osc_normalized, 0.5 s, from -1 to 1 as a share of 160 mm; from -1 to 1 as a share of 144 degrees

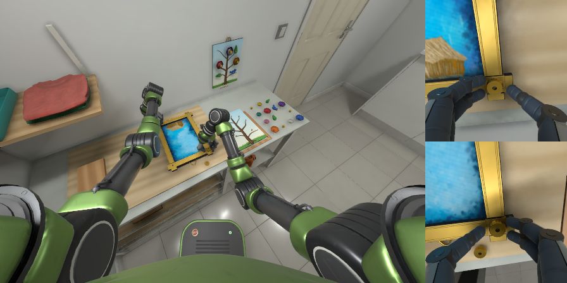R 533 27 854, 2 -3 -100, 44 -90 4, 31, tips 0 -25 146, 12 23 147, -12 24 146. L 725 366 853, 1 -3 -100, -26 96 -3, 31, tips 0 25 145, 12 -24 146, -12 -23 146. Base. Head 0 55. Camera 107 1 1538, 57 0 -82, 0 -100 0

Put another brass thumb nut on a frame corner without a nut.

[-0.012, 0.003, 0.090, 0.000, 0.000, -0.010, 0.45, 0.000, -0.013, 0.000, 0.000, 0.023, 0.000, 0.000, 0.019, 0.000, -0.025, 0.011, 0.097, 0.003, -0.010, -0.003, 0.50, 0.000, 0.000, 0.000, 0.000, 0.000, 0.000, 0.000, 0.000, 0.000, 0.000, 0.000, 0.000, 0.000, 0.000]
